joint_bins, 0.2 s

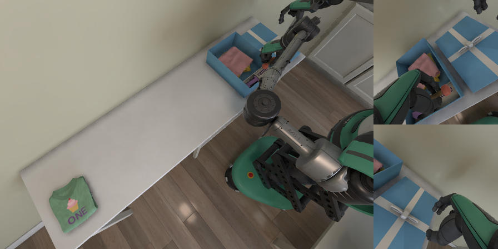R joints 119 68 -111 98 75 -55 37, 600 -336 128, 0 0 -100, 100 -1 0, 44, tips 15 18 124, 24 76 125, 6 76 125, -10 40 66, -22 39 59. L joints 96 9 -80 87 65 -94 76, 496 -91 120, -29 -1 -96, -96 -1 30, 7, tips 15 -37 124, 23 -58 125, 6 -59 125, -10 -43 56, -22 -42 51. Torso joints 197. Base. Camera 331 553 759, 26 -22 -94, -64 -77 1

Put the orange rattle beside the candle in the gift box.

128 128 128 128 128 128 128 117 128 128 128 128 128 128 128 128 128 128 128 128 128 128 128 126 128 127 128 126 130 128 0 128 128 128 128 128 128 128 128 128 128 128 128 128 128 128 128 128 128 128
